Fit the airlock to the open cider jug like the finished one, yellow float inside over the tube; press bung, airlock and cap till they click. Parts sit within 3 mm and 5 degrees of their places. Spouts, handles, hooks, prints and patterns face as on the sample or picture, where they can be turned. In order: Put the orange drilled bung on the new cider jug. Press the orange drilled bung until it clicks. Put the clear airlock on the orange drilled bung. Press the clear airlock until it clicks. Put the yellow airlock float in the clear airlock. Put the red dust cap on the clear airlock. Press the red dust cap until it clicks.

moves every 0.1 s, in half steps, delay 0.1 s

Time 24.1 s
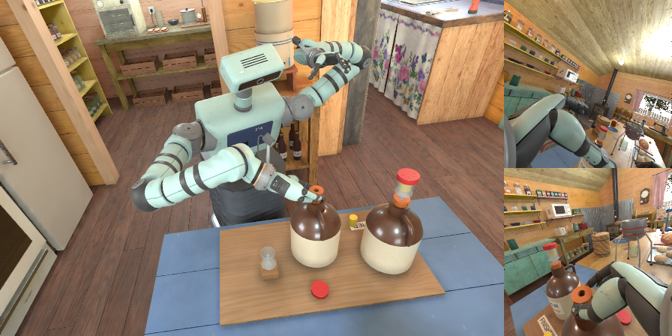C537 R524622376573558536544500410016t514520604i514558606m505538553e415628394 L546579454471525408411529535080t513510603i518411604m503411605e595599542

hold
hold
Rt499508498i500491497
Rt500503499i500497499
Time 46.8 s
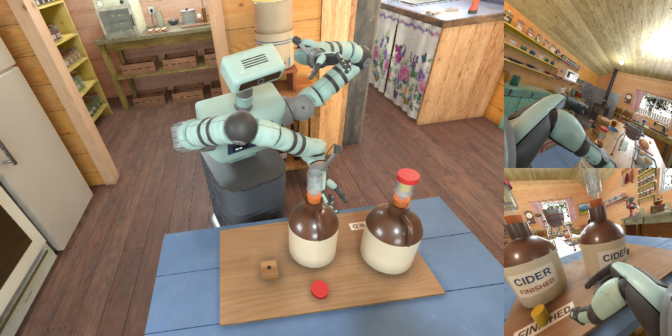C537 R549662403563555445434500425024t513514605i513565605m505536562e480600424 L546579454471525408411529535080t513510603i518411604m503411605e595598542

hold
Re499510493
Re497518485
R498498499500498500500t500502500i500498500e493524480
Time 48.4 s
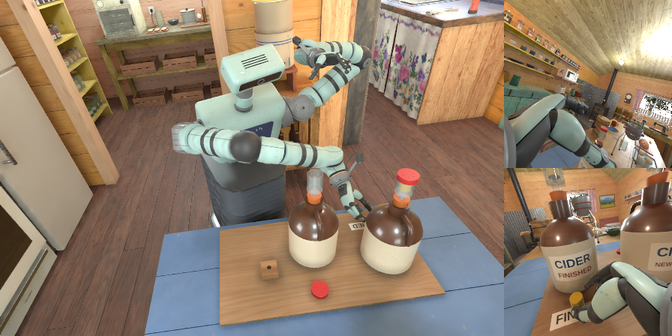C537 R568667395570561461451500413020t512516605i513563605m505536562e482613419 L546579454471525408411529535080t513510603i518411604m503411605e595599542

R507508495t500504499i500497499e504530497
R506504497t500502500i500499500e503522499
Ri500499500e503516499
R498498499t500499500
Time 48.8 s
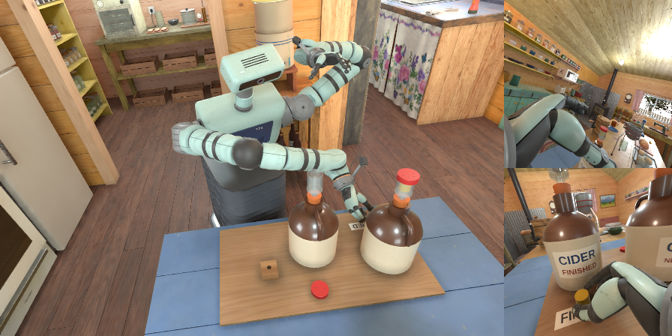C537 R570669394570560461452500413017t513519604i513561605m505536562e483618419 L546579454471525408411529535080t513510603i518411604m503411605e595598542

hold
Rt500502500i500499500
Rt500505500i500496500
hold
Rt500505500i500496500
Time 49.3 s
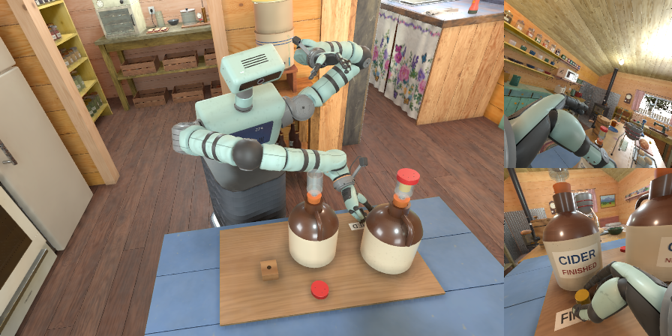C537 R570669394570560461452500413015t513520605i513560605m505536562e483619419 L546579454471525408411529535080t513510603i518411604m503411605e595598542

Rt500504500i500496500
Rt500504500i500496500
Rt500501500i500499500
Rt500505498i500495498m500500499
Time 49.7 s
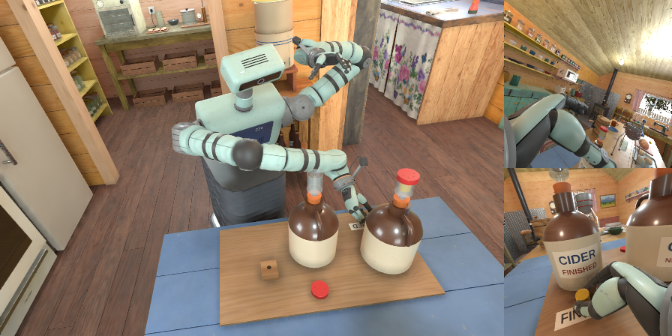C537 R570669394570560461452500413010t513524605i513556605m505536562e483619419 L546579454471525408411529535080t513510603i518411604m503411605e595599542

Rt501509497i501491497m500500497
Rt501510497i501490497
R496494503t501510497m500500497
R496478503500498500500m500500497
R496456503e495468504
R488430509500494500500m500500497e485436506
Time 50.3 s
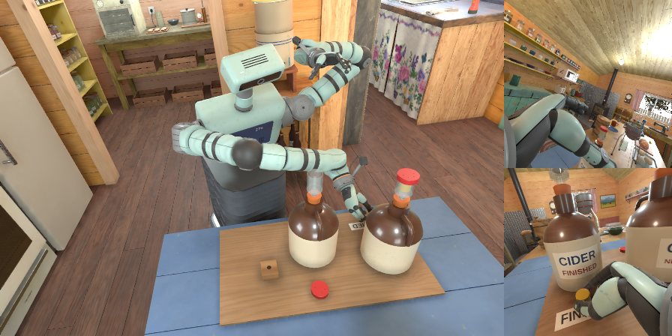C537 R570667394570560462452500412008t513525604i513555605m505536558e483618419 L546579454471525408411529535080t513510603i518411604m503411605e595599542

R478412515501488503500e472412505
R469404515501484503500e459406505
R464400512501484503500m500500498e448422494
R460396506501484503500
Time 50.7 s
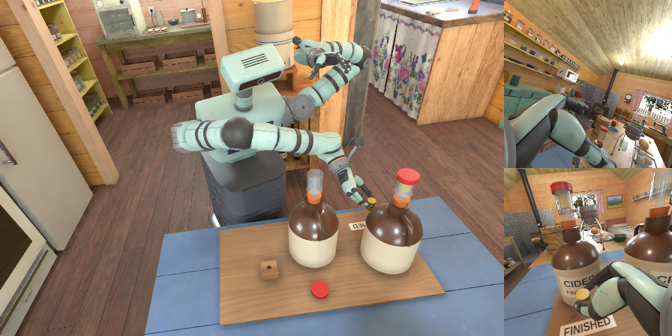C537 R566650396572561467459500409008t513525604i513555605m505536555e476599420 L546579454471525408411529535080t513510603i518411604m503411605e595598542

R459396496502482501500
R458398486502482501500
R456400476501484503500t500509498i502490498m500501499
R452404467500486500500
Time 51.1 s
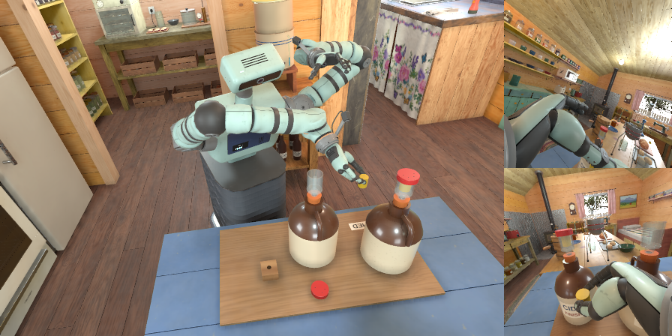C537 R558628396575562478472500404008t513525604i513555605m505536554e461586416 L546579454471525408411529536080t513510603i518411604m503411605e595598542

R449410460500488500500e428490476
R445416456500490500500
R438422452499490497500
R428432456
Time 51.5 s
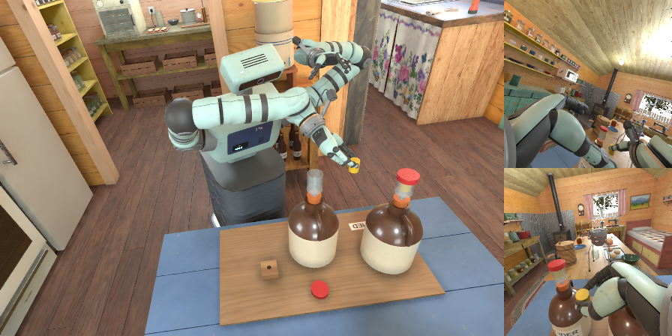C537 R547609387577563485481500402009t512525604i514555605m505537553e444582412 L546579454471525408411529536080t513510603i518411604m503411605e595599542

R423444462499496497500
R425462470
R431480476
R445496483501500498500
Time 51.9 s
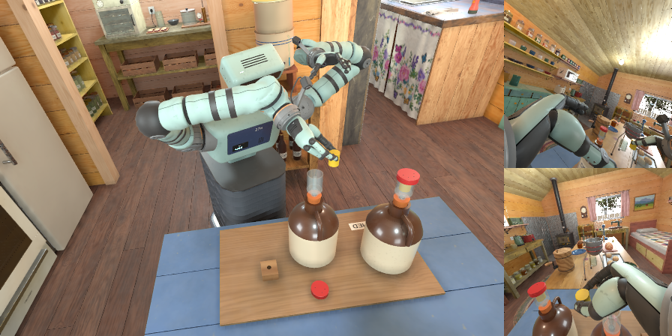C537 R532597379578561488485500401009t512525604i514555605m505537553e427581410 L546579454471525408411529536080t513510603i518411604m503411605e595599542

R460506489
R478506495
hold
Rt502510497
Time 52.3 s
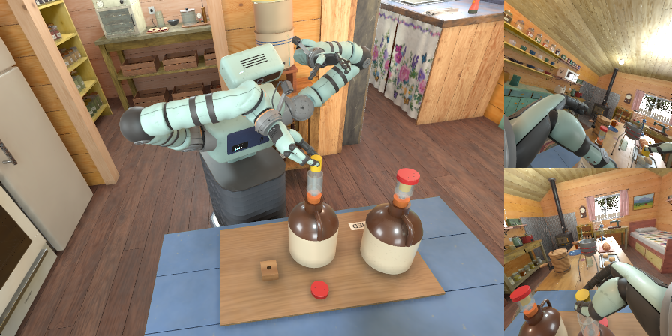C537 R523598376579560488485500401009t512525604i514555605m505537553e418584409 L546579454471525408411529536080t513510603i518411604m503411605e595599542

hold
R497498501
R496504503503500499500
R495510504505500498500
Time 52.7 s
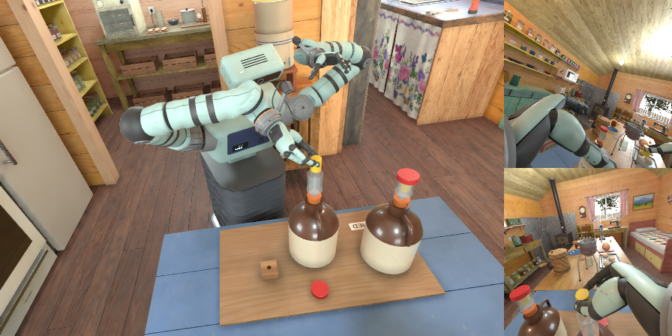C537 R523598376579560488485500401008t513525604i514555605m505537553e418584409 L546579454471525408411529535080t513510603i518411604m503411605e595599542

R498516504505500498500
R499520502
R497518501
R497514501
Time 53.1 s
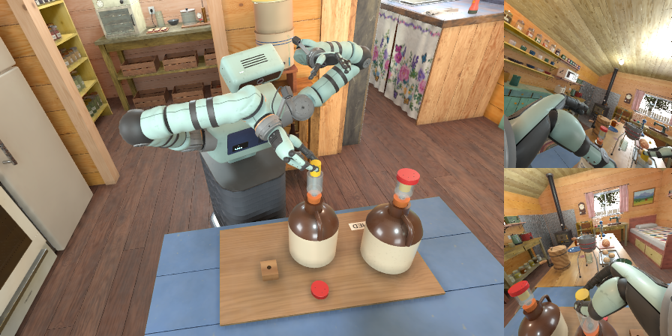C537 R523602376579560490485504401008t513525604i514555605m505537553e418585408 L546579454471525408411529535080t513510603i518411604m503411605e595599542

R496512503
R496510503
hold
R499500502
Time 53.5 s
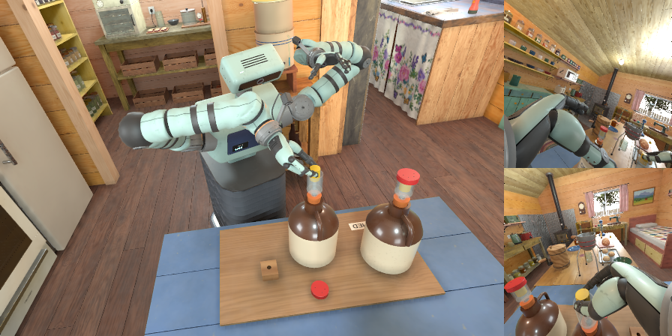C537 R523605376579560490485504401008t513525604i514555605m505537553e417586407 L546579454471525408411529535080t513510603i518411604m503411605e595599542

hold
hold
Rt501507498i500492498
Rt500503499i500497499
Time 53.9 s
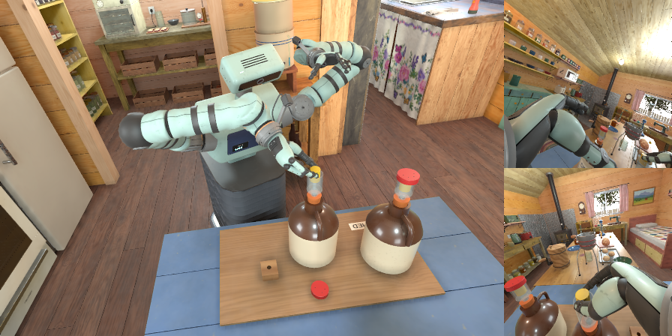C537 R523605376579560490485504401008t513525604i514555605m505537553e418586407 L546579454471525408411529535080t513510603i518411604m503411605e595599542

Rt500499500i500501500
Rt500499500
Rt500499500i500502500
Rt500498500i500503500
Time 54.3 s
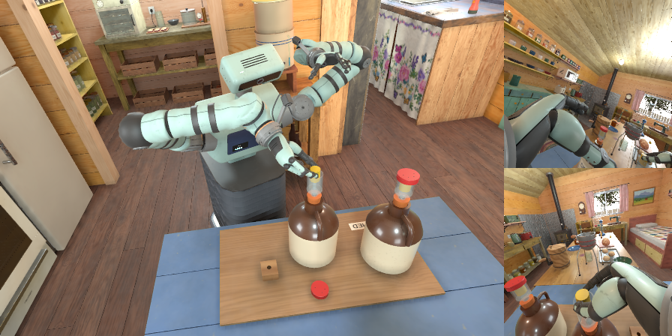C537 R523605376579560490485504401011t513523604i513556605m505537553e418586407 L546579454471525408411529535080t513510603i518411604m503411605e595599542

Rt500495500i500506500m500500501
Rt500491500i500511500m500499505
Ri500511500m500500505
Ri500504500m500500505
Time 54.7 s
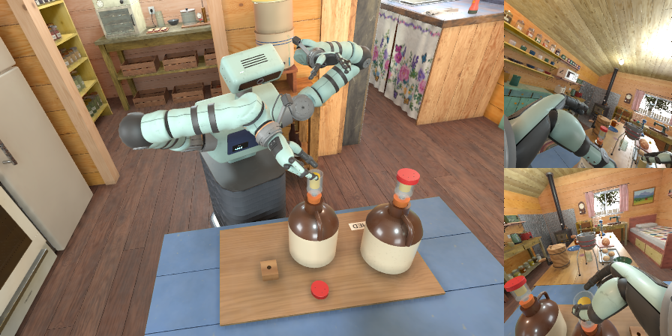C537 R523606376579560490485504401020t513517604i513564605m505537556e418586407 L546579454471525408411529535080t513510603i518411604m503411605e595599542

Rm500500505
hold
Rm500500503
Ri499499500
hold
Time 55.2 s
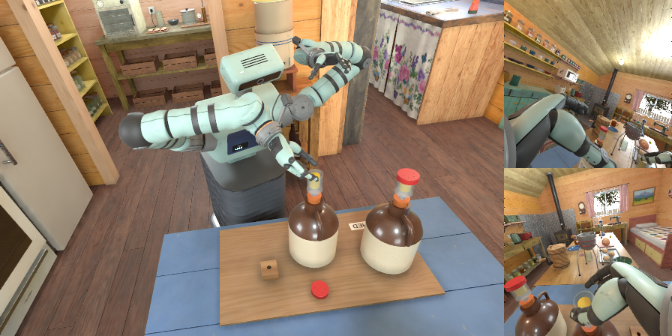C537 R523605376579560490485504401025t513514604i513565605m505537562e418586407 L546579454471525408411529535080t513510603i518411604m503411605e595599542

hold
R480484503t500495500i500505500
R460476503500498500500t500490500i500510500
R448498487499488502500
R445532467499478506500
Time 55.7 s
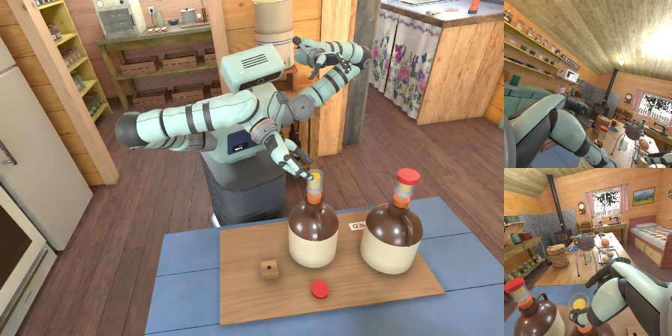C537 R519603376579560490485504401030t512510604i512569605m505537562e414586408 L546579454471525408411529536080t513510603i518411604m503411605e595599542

R454558452499474506500
R467572443500472504500
R478578440500474504500
R488578439498474504500
